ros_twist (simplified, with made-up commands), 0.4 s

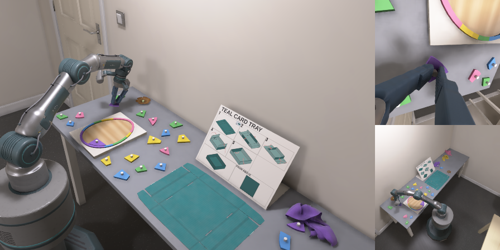R 695 14 817, -23 21 -95, -72 62 31, 11. Base. Camera -595 -959 1768, 76 29 -57, 39 -92 5

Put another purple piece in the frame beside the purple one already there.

twist: {linear: {x: -0.238, y: -0.042, z: 0.019}, angular: {x: -0.02, y: -0.01, z: -0.57}}
gripper: {position: 0.008}
cmd_vel: {linear: {x: 0.000, y: 0.000}, angular: {z: 0.000}}
